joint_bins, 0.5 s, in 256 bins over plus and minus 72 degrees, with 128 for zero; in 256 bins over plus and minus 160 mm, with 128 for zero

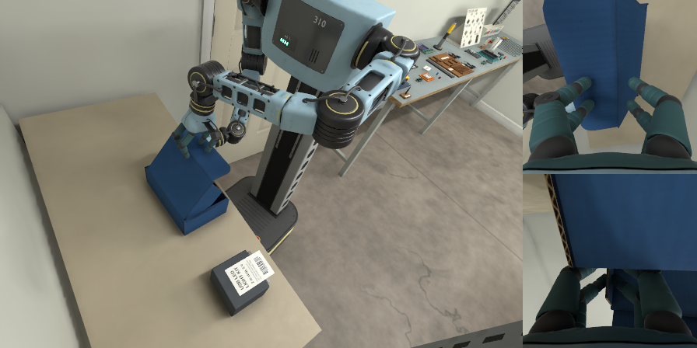R joints -20 1 -29 88 -112 -50 25, 444 -145 118, 95 -29 -7, 29 96 3, 0, tips 19 -7 131, 19 6 131, -19 7 130, -19 -6 130. L joints 81 8 -96 87 75 -80 -113, 447 -51 219, 11 -3 -99, 97 -23 11, 49, tips 19 32 131, 19 -33 131, -19 -32 131, -19 32 131. Torso joints 840. Base. Camera 832 366 811, -59 -29 -75, -64 74 21

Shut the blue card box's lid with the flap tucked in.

128 128 128 128 128 128 128 0 128 128 128 128 128 128 128 128 128 128 128 128 125 127 126 124 123 133 127 114 128 128 128 128 128 128 128 128 127 128 128 128 128 128 128 128
